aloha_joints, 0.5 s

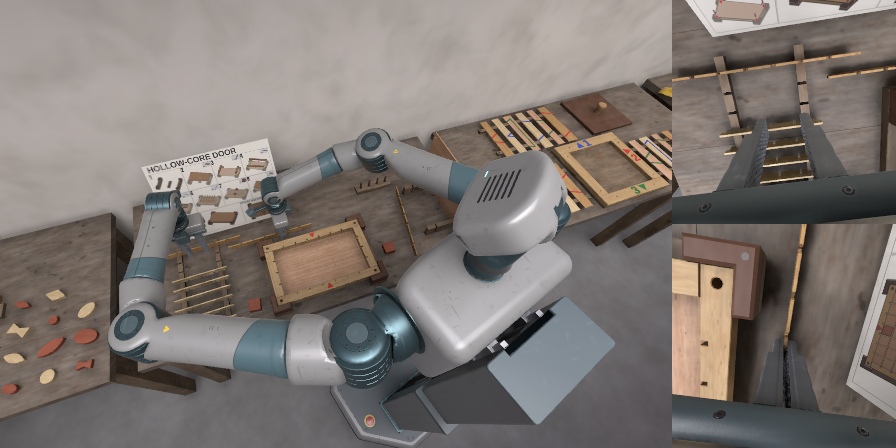R joints 82 -11 -115 57 95 -66 -6, 623 154 839, 0 0 -100, 97 -26 0, 3. L joints 74 53 -80 82 81 -85 13, 659 437 942, 0 0 -100, -25 -97 0, 40. Torso joints 792. Base. Camera 15 349 1904, 42 -31 -85, -57 -82 2
[1.292, 0.929, -1.398, 1.425, 1.414, -1.492, 0.232, 0.32, 1.426, -0.198, -2.006, 1.001, 1.666, -1.147, -0.098, 0.02, 0.792, 0.000, 0.000, 0.000]

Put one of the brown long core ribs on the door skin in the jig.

[1.293, 0.929, -1.398, 1.427, 1.414, -1.493, 0.233, 0.32, 1.590, -0.075, -1.967, 1.349, 1.677, -1.184, 0.092, 0.00, 0.792, 0.000, 0.000, 0.000]
